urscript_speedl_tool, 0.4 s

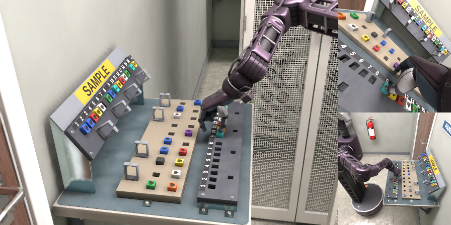R 95 548 919, 0 100 0, -98 0 20, 19, tips 12 18 105, 13 61 106, 5 37 62, -8 34 55, -18 33 47. Base. Camera 597, -2 47 88, 100 5 0

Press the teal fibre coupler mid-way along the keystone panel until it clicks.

speedl(in_tool([0.000, 0.001, 0.032, 0.00, 0.00, 0.00]), a=5)
rq_move(198)
set_thumb([0.000, 0.003, 0.000])
set_index([0.000, 0.000, 0.000])
set_middle([0.000, 0.000, 0.000])
set_ring([0.000, 0.000, 0.000])
set_little([0.002, -0.001, 0.009])
set_base([0.000, 0.000, 0.000])
